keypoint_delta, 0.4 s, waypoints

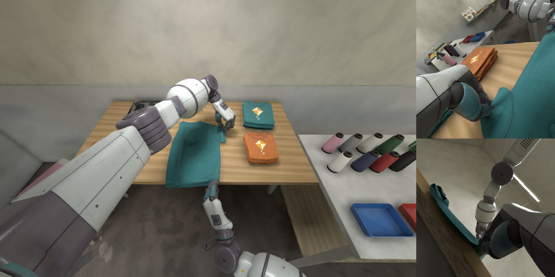R 26 646 316, 9 17 98, -40 -90 19, 0, tips 21 48 154, 31 61 155, 6 61 155. L 88 630 638, 2 100 0, -86 2 52, 0, tips 20 -47 154, 28 -64 155, 6 -59 153. Base. Head 0 48. Camera 672, 0 74 67, 100 0 0

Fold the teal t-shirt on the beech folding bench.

R489490501515493498506499499t504531487i497480491m500490494 L485483499509500498509499498t504470487i501522491m500507496 B500500500
